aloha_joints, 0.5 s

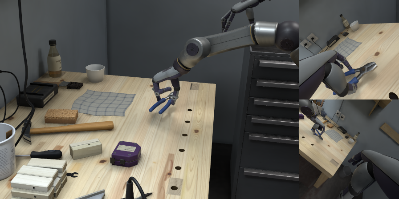R joints -36 3 105 -38 53 38, 443 -139 1149, 0 0 -100, 98 17 0, 106, tips 16 -12 136, 28 115 137, 5 116 138, -18 116 134. L joints -6 37 80 -31 32 16, 668 254 959, -2 -1 -100, -99 10 2, 18, tips 17 -21 137, 25 -78 138, 6 -32 78, -11 -28 70. Camera 372 1565 1563, 24 -88 -41, -96 -27 2
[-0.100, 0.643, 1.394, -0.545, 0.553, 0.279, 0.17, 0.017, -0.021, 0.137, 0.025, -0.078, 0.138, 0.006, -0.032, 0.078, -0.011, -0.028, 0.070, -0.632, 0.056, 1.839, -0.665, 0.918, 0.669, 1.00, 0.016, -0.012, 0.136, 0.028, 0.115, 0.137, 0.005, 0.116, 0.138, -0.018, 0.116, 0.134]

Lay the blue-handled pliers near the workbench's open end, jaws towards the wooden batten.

[-0.196, 0.679, 1.466, -0.904, 0.611, 0.886, 0.02, 0.020, -0.040, 0.133, 0.023, -0.060, 0.133, 0.005, -0.032, 0.078, -0.011, -0.028, 0.070, -0.633, 0.056, 1.840, -0.665, 0.918, 0.669, 1.00, 0.016, -0.012, 0.136, 0.028, 0.115, 0.137, 0.006, 0.116, 0.138, -0.018, 0.116, 0.134]
